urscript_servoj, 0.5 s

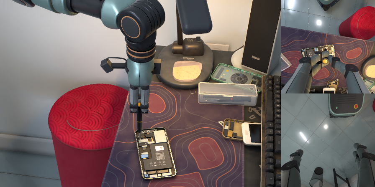R joints 4 0 104 0 -108 -90, 432 -237 65, 0 0 -100, 0 100 0, 126, tips 0 -75 146, 12 74 147, -12 74 147. L joints 24 44 65 39 -98 -56, 474 576 119, -6 1 -100, -78 63 5, 0, tips 0 5 145, 12 -5 146, -12 -4 146. Torso joints 750. Camera 1127 124 826, -63 44 -65, 58 81 -1
servoj([0.0671, -0.0010, 1.8136, -0.0023, -1.8806, -1.5713]) # right
rq_move(0) # right
set_thumb([0.000, -0.075, 0.146]) # right
set_index([0.012, 0.074, 0.147]) # right
set_middle([-0.012, 0.074, 0.147]) # right
servoj([0.4138, 0.7719, 1.1291, 0.6727, -1.7067, -0.9847]) # left
rq_move(255) # left
set_thumb([0.000, 0.005, 0.145]) # left
set_index([0.012, -0.005, 0.146]) # left
set_middle([-0.012, -0.004, 0.146]) # left
set_torso([0.750])

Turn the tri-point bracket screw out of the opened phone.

servoj([0.0679, -0.0019, 1.8130, -0.0035, -1.8810, -1.5717]) # right
servoj([0.4006, 0.7855, 1.1279, 0.7257, -1.7007, -0.3566]) # left
set_thumb([0.000, 0.000, 0.143]) # left
set_index([0.012, -0.001, 0.144]) # left
set_middle([-0.012, -0.001, 0.145]) # left
